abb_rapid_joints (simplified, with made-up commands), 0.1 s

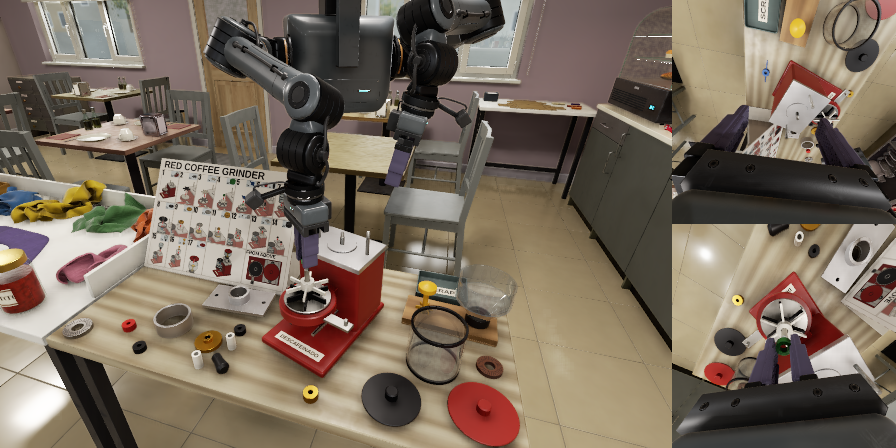R joints 99 15 -121 54 -71 24 26, 638 -210 967, 0 0 -100, -97 -26 0, 20. L joints 109 4 -107 64 -78 34 32, 557 -5 1098, -10 -18 -98, 87 -50 0, 94. Torso joints 439. Base. Camera 1210 -287 1344, -86 20 -47, 22 97 1
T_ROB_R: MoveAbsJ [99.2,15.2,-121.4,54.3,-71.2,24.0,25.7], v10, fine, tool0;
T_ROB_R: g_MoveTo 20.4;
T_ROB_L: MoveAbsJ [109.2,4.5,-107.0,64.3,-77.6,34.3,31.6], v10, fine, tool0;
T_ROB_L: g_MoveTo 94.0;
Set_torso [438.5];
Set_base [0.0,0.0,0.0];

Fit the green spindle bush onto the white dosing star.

T_ROB_R: MoveAbsJ [98.8,15.3,-121.4,54.3,-70.8,23.7,25.8], v30, fine, tool0;
T_ROB_R: g_MoveTo 14.4;
